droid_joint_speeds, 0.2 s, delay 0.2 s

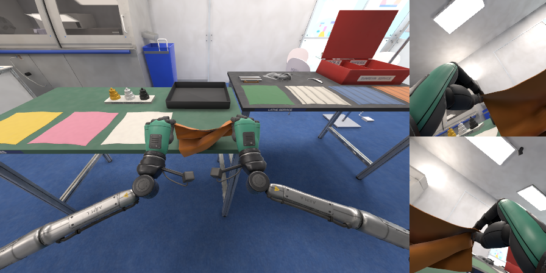R joints 52 49 -69 120 -59 -64 102, 589 -101 116, 95 8 -30, 30 0 95, 0, tips 13 40 125, 16 54 126, 7 45 63, -10 43 56, -22 42 51. L joints 40 48 -57 123 -62 -57 100, 578 110 117, 95 -10 -30, -30 0 -95, 0, tips 11 -43 125, 17 -50 125, 6 -45 62, -10 -43 56, -22 -42 51. Torso joints 166. Base. Head 0 28. Camera 190 0 395, 75 0 -66, 0 -100 0

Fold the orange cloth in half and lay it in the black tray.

[0.09, -0.15, 0.01, -0.34, -0.01, 0.15, 0.13, 1.00, 0.000, 0.000, 0.000, 0.000, 0.000, 0.000, 0.000, 0.000, 0.000, 0.000, 0.000, 0.000, 0.000, 0.000, 0.000, 0.21, -0.11, -0.01, -0.31, 0.07, 0.15, 0.09, 1.00, 0.000, 0.000, 0.000, 0.000, 0.000, 0.000, 0.000, 0.000, 0.000, 0.000, 0.000, 0.000, 0.000, 0.000, 0.000, 0.002, 0.000, 0.000, 0.00, 0.00, 0.00]
